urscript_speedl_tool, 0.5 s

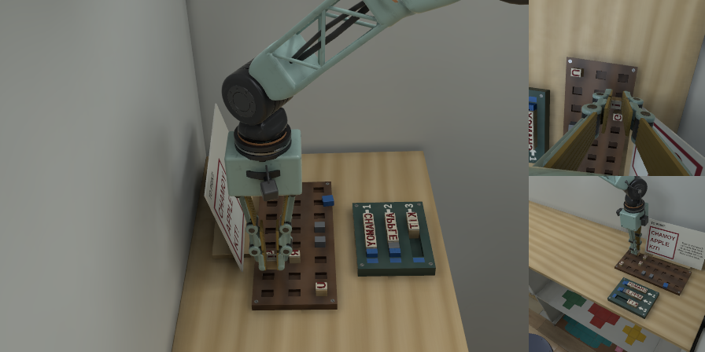R -42 895 955, 0 100 0, -100 0 4, 19. Base. Camera 1850, -4 60 80, 100 6 0

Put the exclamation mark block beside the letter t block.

speedl(in_tool([-0.066, -0.204, -0.016, 0.00, 0.00, 0.00]), a=5)
rq_move(239)
set_base([0.000, 0.000, 0.000])
